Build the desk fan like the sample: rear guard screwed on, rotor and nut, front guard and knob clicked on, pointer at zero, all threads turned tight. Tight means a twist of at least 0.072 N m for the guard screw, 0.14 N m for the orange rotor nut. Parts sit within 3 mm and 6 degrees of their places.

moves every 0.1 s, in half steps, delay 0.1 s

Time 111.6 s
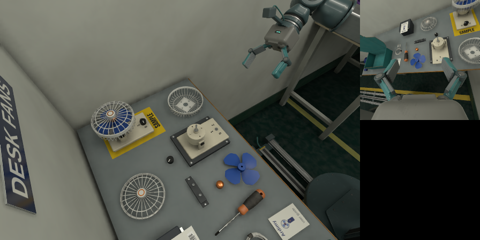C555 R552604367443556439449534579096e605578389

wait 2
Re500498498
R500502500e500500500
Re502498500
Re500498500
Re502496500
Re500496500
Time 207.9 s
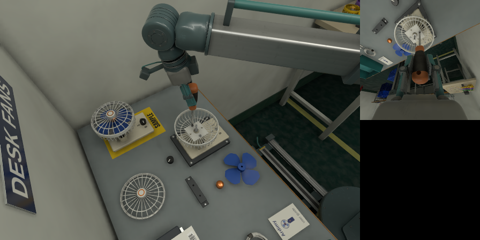C555 R503615355527596500500500600032e512563350

R500496500502498500500
R502488500502486500500
R502486498502448500500
R503488496502406502500
R503494493500376500500
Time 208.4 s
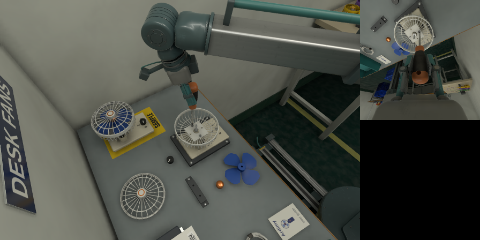C555 R503614355527596505485499599032e513561346

R505498493500360500500
R505498493500354500500
R507498495500352500500
R509498498500352500500
R508500500500352500500
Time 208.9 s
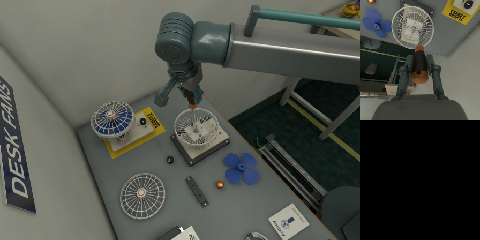C555 R504613354511596524410499543032e525561336

R508500502502352500500
R507500503502352500500
R507500503500352500500
R507500505500352500500
R505500507500352500500
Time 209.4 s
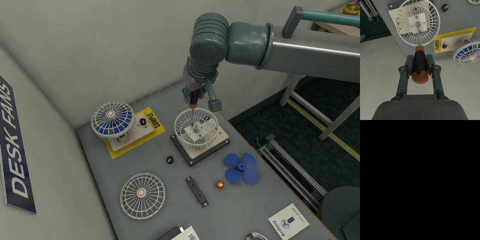C555 R506613354483596520423499437032e540561339

R505500507500352500500
R501500506500352502500
R500500508500352502500
R498498508500352502500
R497498507500352502500
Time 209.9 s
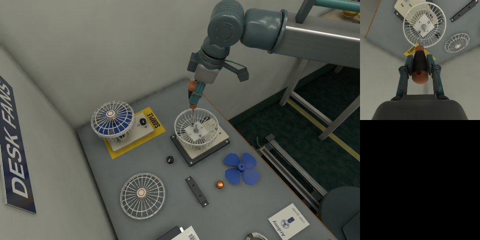C555 R507614356474596498504499400032e545561353

R495498507500352502500
R495500507500352500500
R493500505500352500500
R493500503500352500500
R492500500498352502500
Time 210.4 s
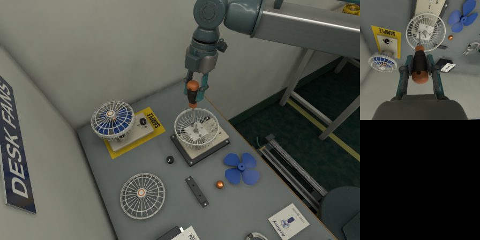C555 R505614357488596476587499451032e534561364

R494500501498358502500
R494508501498396500500
R498514500500444500500
R500514500500494500500
R504510501500528500500
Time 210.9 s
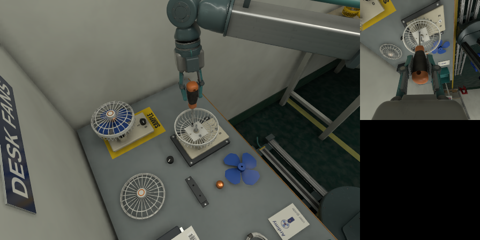C555 R504614357507596474597499523032e524562365

R504510501500560500500
R504510501500582500500
R506512499500608498500
R506512499500628498500
R507512497500642498500
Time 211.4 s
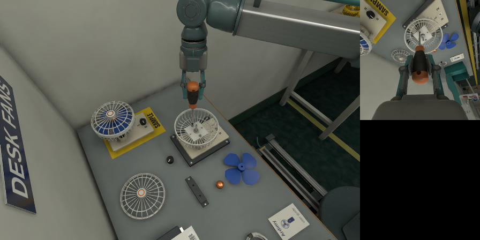C555 R505614357491596474594500467032e534562365

R507512495500648498500
R505512495500650498500
R503512493498652500500
R503512493498652500500
R502512492500652500500
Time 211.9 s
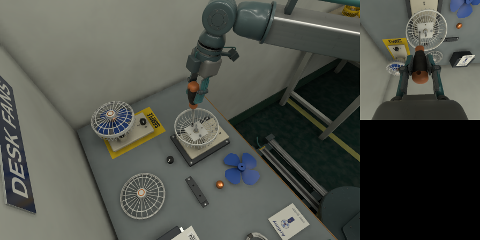C555 R507614356475596491531499405032e545562353

R499512494500650500500
R497512493500650500500
R495512495500650500500
R493512495500652500500
R493512497500652500500
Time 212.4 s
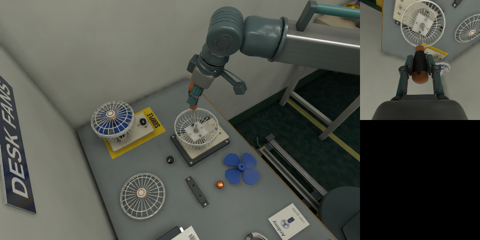C555 R506614354479596517434499424032e541562339

R492512498502652500500
R492512498502652500500
R492512500502652500500
R491512502502650500500
R491512504502650500500
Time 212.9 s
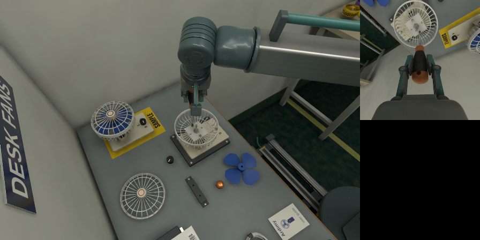C555 R505614354504597526402499518032e525562336

R491512504502650500500
R493512507502652498500
R495512507502652498500
R496512509502644498500
R498512508502604498500
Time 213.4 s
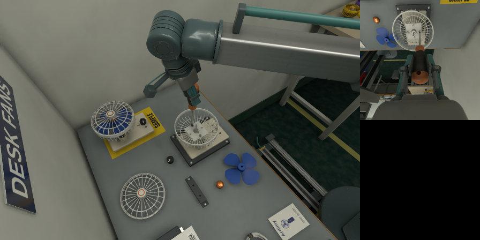C555 R504614354525596509465500594032e513562346

R499512504504560499500
hold
hold
hold
hold
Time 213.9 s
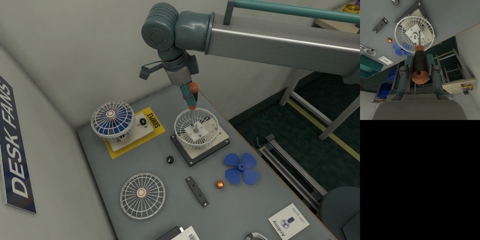C555 R503615355527596500499500600032e512562350

hold
R500498502
R500488502502494500500
R502482500502458500500
R503480496500416502500
R505486495500384500500
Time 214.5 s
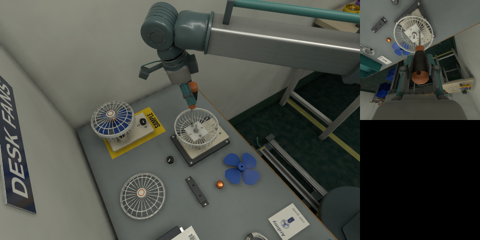C555 R503613355526596506481499598032e513560347

R503494494500368500500
R505496495500362500500
R507496495500360500500
R509498498500360500500
R507498497502360500500
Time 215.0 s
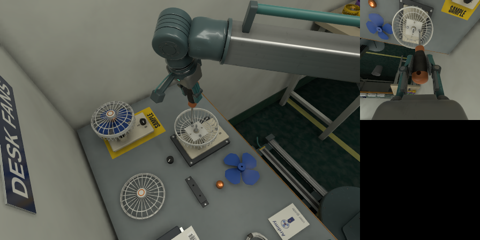C555 R504612354513596523414499551032e523559337

R506500499502360500500
R508498500500360500500
R507498503500360500500
R507498503500360500500
R505498505500360500500
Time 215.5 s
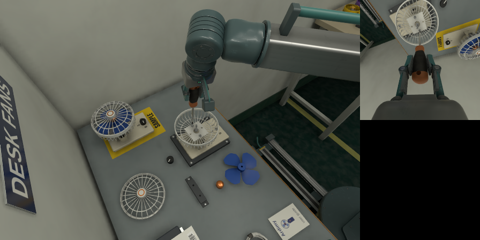C555 R506611354486596522414499449032e539559337

R505498507500358500500
R503498507500358500500
R502498509500358502500
R500498508500360502500
R498498508500360502500
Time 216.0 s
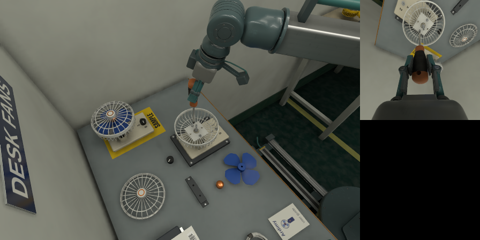C555 R507611355474596500494499400032e546559350

R497498507500360502500
R495498505500358502500
R495498505500358502500
R493498505500358500500
R493498503500360500500
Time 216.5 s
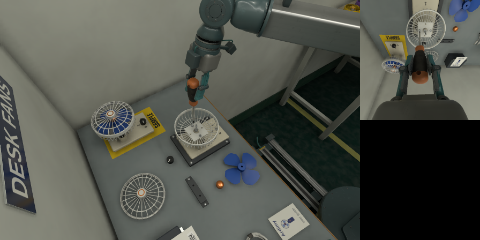C555 R506611357483596480573499432032e538559362

R493498503500360500500
R494498501498360500500
R492498498498360500500
R493498497498360500500
R493498497498360500500
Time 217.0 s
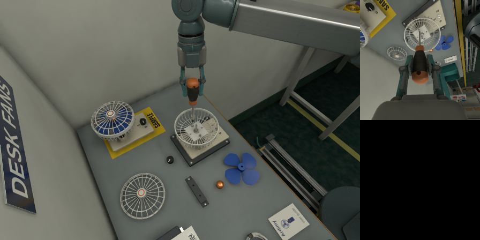C555 R504611357507596474597498523032e522558364

R495498495500358500500
R495498493500366500500
R497498495500402500500
hold
hold
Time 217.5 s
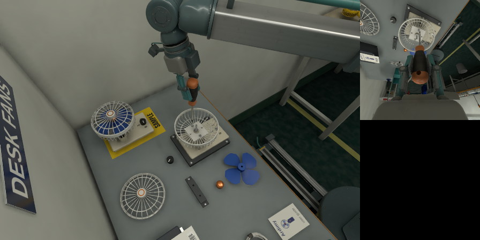C555 R503610356525596490544498590032e513558356

R500500500498492500500
hold
R500500500
hold
R502506500
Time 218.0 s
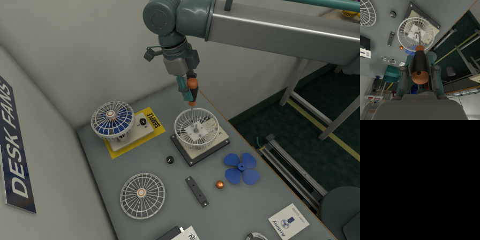C555 R503610356525596490541499591032e513558356

R504516501498502500500
R504526501
R502528500498502500500
R502524500498514500500
R500514502498536500500
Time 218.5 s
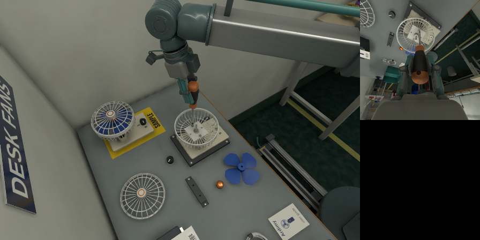C555 R504615356525596487545500589032e514562357

R501508504500566500500
R503506505500598498500
R505506505500622498500
R506506503500636498500
R506506503500642498500
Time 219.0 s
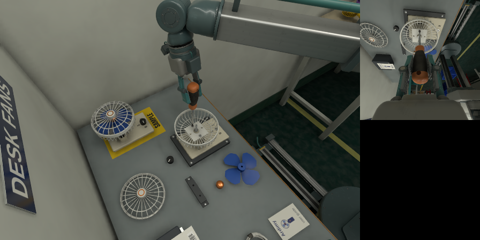C555 R505615357512596474589501546032e521563365

R506506501500642498500
R506506501500644498500
R506506499500644498500
R504506499500644498500
R505506497500644498500
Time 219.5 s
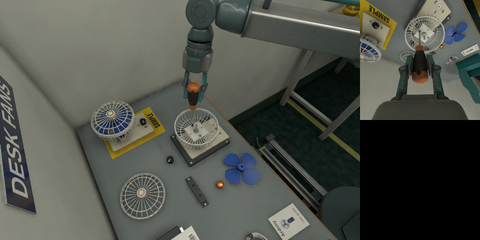C555 R506615357486596475587500451032e538563364

R503504496500642500500
R503504496500642500500
R501504496500642500500
R501504496500644500500
R499504496500644500500
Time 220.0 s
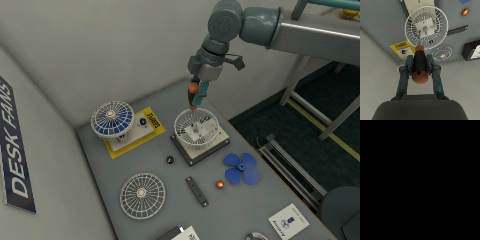C555 R506615355471596498507500400032e547563351

R499504496500644500500
R497504495502644498500
R494504497502644498500
R494504497502642498500
R494504499502642500500
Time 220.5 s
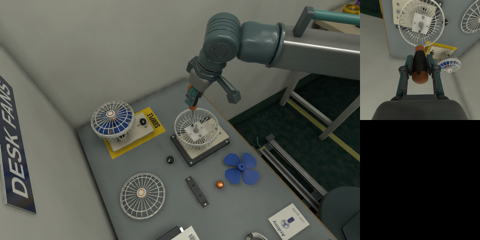C555 R506615354483596522420499439032e540563338

R494504499502644500500
R494504501502644500500
R493504503502644498500
R493504503502644498500
R495504503502644498500
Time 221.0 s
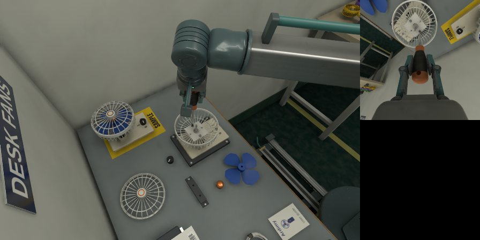C555 R505615354512596525410500543032e524563336

R495504505502644498500
R497504506502642498500
R497504506502642498500
R497504506502620498500
R499504504502578498500
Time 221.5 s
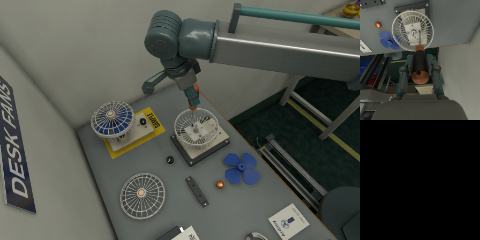C555 R504615355527596507474501596032e513563347

hold
R500504502
hold
hold
R500494502502496500500
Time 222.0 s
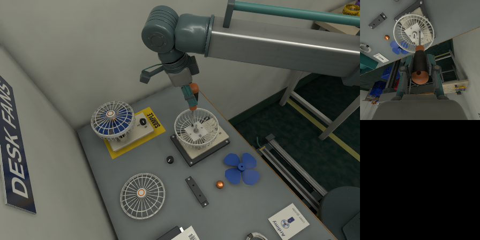C555 R504615355528596502490500600032e512563349

R500486502502486500500
R502484500502452500500
R502488498502414500500
R503494494500386500500
R503498493500372498500
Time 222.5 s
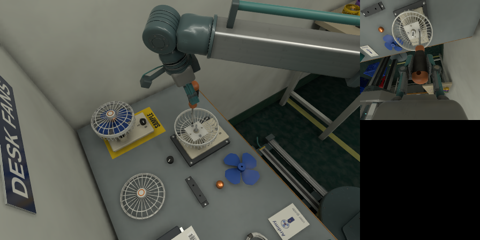C555 R504614355523596515446500584032e514561343

R505498495500368498500
R505498497500366500500
R506500499500366500500
R506500499502366500500
R506500499502366500500
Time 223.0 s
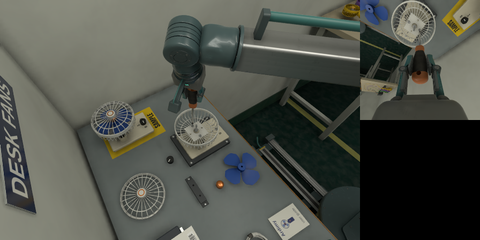C555 R505614354504596528401500517032e527561335

R506500499502366500500
R506500501500366500500
R506500503500364500500
R503500505500364500500
R503500505502366500500
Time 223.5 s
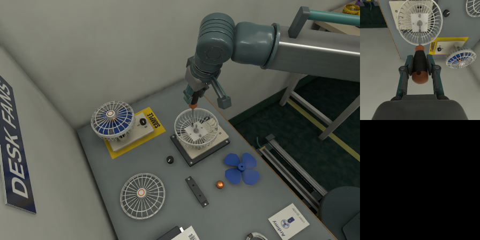C555 R506614355478596518435500424032e542562339

R503498505502366500500
R503498505500366500500
R501498506500366500500
R499502506500372502500
R499508506500406502500
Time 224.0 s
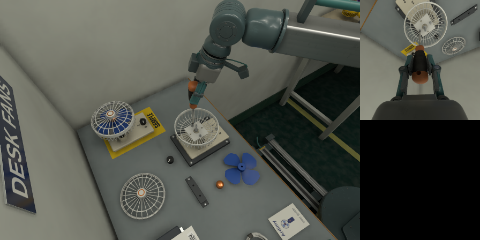C555 R506614356472596496512500401032e546562352

R500516502500448502500
R502514500500494500500
R500510498500530500500
R500506498502560498500
R501506496502582498500
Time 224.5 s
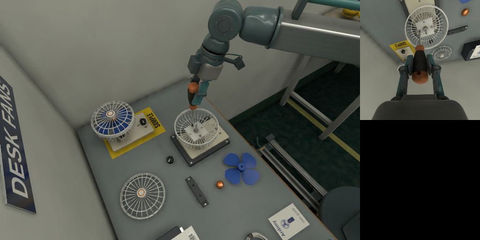C555 R506615356471596496514500401032e546563353

R501504496500606498500
R501504496500624498500
R499504496500636498500
R499504496500634498500
R498504498500598500500
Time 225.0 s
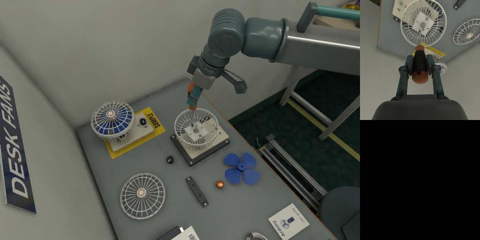C555 R506615354478596518436499423032e544563341

R500504500500558500500
hold
hold
hold
hold
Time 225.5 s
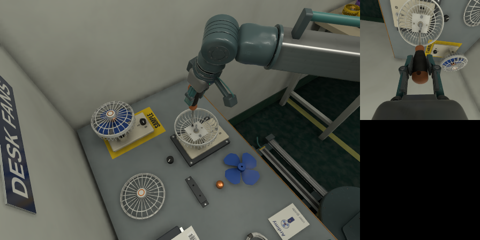C555 R506615354480596521425499434032e542563338

hold
R498504500502538498500
R496504499500574498500
R494504499500600498500
R496504499500606498500
R498504500502580500500
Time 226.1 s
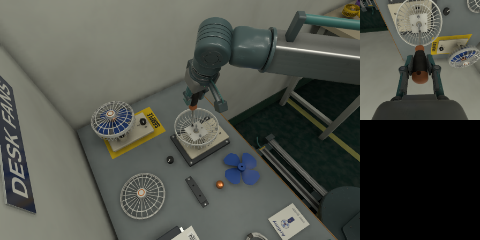C555 R505615354489596526407499464032e535563335

R500504500502550500500
hold
R500504502
hold
hold
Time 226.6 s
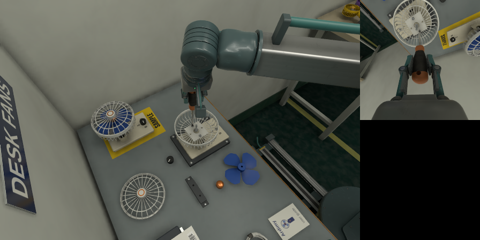C555 R505615354497596528401499490032e532563335

R500502502502500500500
R500498502502494500500
R500484502
R500462502
R502426498500498500500
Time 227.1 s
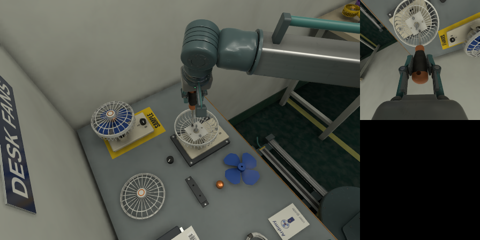C555 R505614355496596529401499488032e532561335

R505400493496502499500
R516392479484510497500
R532400461472520497500
R553440435451534499500
R570484412436546502500
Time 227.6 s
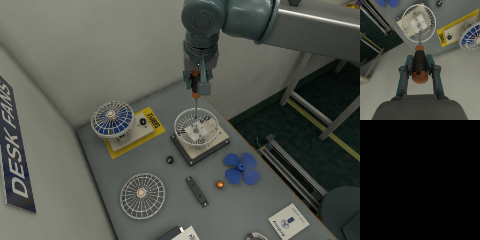C555 R509595349499599516400499497032e534544336

R578526401428550504500
R580554399425552508500
R578572401426550514500
R575582405429550519500
R573586406432548524500
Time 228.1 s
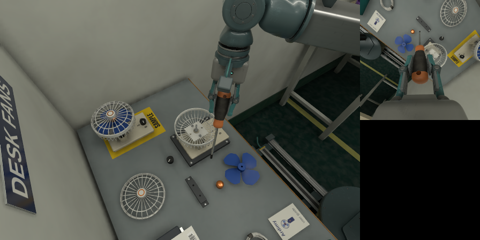C555 R525605329488594468405499531032e555555342

R571588408435548528500
R570590410439546533500
R570592414442546536500
R566596419446544536500
R563602425452542538500
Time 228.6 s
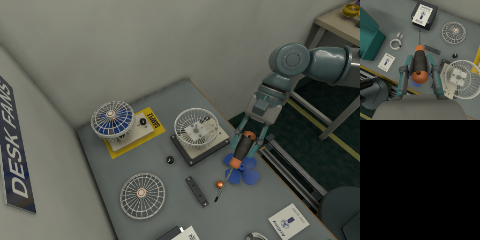C555 R538623311456568442420499559032e588584338

R558608434458538537500
R552616441463534534500
R546624450470530529500
R540630459477526526500
R532634470484520519500
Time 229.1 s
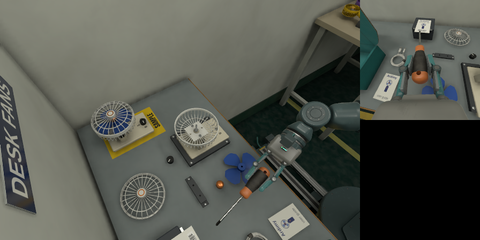C555 R548646298429539441435499576032e611617328

R525632478489514514500
R515616487492508509500
R507596493
R505570497498502502500
R502550498
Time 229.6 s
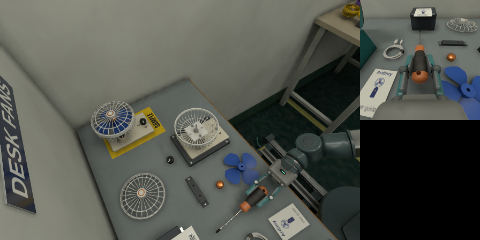C555 R551669295423530444441499580032e616640324

R502530500
hold
hold
R500500500
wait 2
R500500500500500500511
